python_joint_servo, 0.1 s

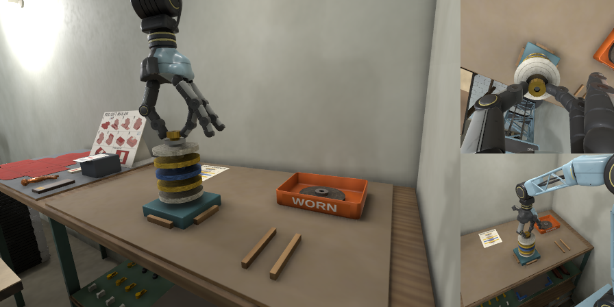R joints -4 15 8 108 -3 57 82, 632 110 219, 0 0 -100, 37 -93 0, 30, tips 0 -28 176, 30 105 172, 0 25 178, -30 95 176. Torso joints 478. Base. Camera 230 -311 278, 81 54 -22, 54 -84 -7
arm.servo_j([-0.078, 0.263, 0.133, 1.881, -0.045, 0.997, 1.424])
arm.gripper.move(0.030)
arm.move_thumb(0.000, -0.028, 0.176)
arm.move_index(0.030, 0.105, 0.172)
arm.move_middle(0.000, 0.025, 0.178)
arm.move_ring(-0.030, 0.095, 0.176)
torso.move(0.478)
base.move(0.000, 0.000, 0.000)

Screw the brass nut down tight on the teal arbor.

arm.servo_j([-0.130, 0.260, 0.069, 1.881, -0.016, 1.001, 1.800])
arm.gripper.move(0.015)
arm.move_thumb(0.000, -0.016, 0.172)
arm.move_index(0.030, 0.109, 0.169)
arm.move_middle(0.000, 0.005, 0.171)
arm.move_ring(-0.030, 0.094, 0.177)
